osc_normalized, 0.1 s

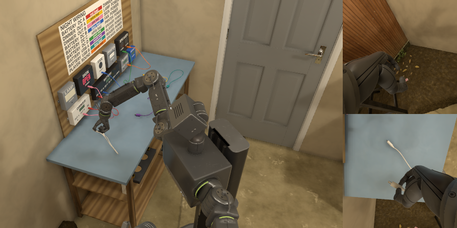R 320 -614 920, 79 11 -60, -59 -14 -80, 0, tips 14 30 90, 16 47 91, 6 37 53, -9 34 48, -18 34 43. L 471 239 1062, 5 -13 -99, -94 -35 0, 12, tips 14 -22 91, 14 -57 91, 5 -36 62, -8 -34 56, -18 -33 50. Base. Camera 530 702 2120, -36 -68 -64, -90 44 3

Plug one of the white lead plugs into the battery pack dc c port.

[0.023, 0.039, 0.004, 0.031, -0.048, -0.030, 1.00, 0.000, 0.000, 0.000, 0.000, 0.000, 0.000, 0.000, 0.000, 0.000, 0.000, 0.000, 0.000, 0.000, 0.000, 0.000, 0.000, 0.000, 0.000, 0.000, 0.000, 0.000, 0.71, 0.000, 0.000, 0.000, 0.000, 0.000, 0.000, 0.000, 0.000, 0.000, 0.000, 0.000, 0.000, 0.000, 0.000, 0.000, 0.000, 0.000, 0.000]
